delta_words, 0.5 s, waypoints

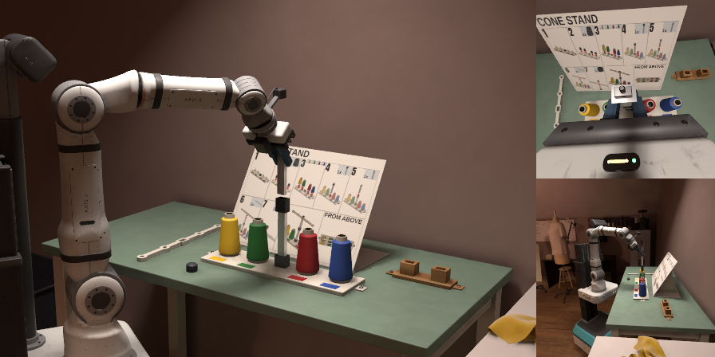R 37 373 1786, 36 76 53, 83 0 -56, 19. Base. Camera 655, 0 23 97, 100 -1 0

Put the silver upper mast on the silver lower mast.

R right 2 down 17 tipnear 1 close 18 B500500500
